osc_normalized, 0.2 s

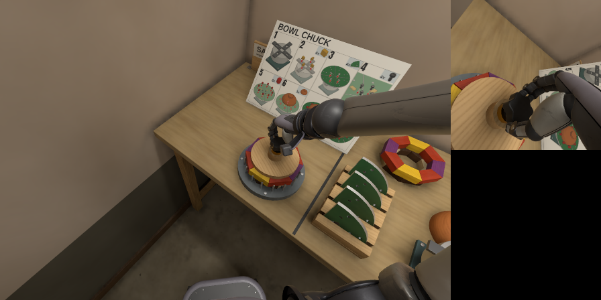R 458 -186 994, -1 0 -100, 95 30 -1, 36, tips 9 13 104, 20 62 105, 5 62 105, -8 35 48. Base. Head -6 54. Camera 124 -8 1450, 58 -6 -81, -10 -100 0

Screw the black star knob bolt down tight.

[0.007, -0.009, 0.002, 0.002, -0.008, -0.529, 0.47, 0.010, 0.004, 0.001, 0.000, 0.000, 0.000, 0.000, 0.000, 0.000, 0.000, 0.000, 0.000, 0.000, 0.000, 0.000, 0.000, 0.000]
